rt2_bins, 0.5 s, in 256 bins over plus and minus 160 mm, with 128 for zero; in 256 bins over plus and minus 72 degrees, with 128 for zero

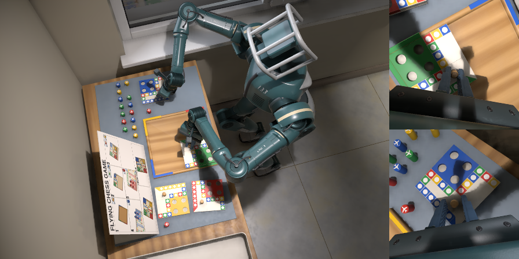R 511 -225 34, 36 -32 -88, -67 -74 0, 32. L 460 97 38, 27 25 -93, 67 -74 0, 15. Base. Camera 592 671 1576, -11 -38 -92, -95 31 -2

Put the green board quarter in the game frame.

0 128 128 128 128 128 128 255 128 128 128 128 128 128 181 128 128 128
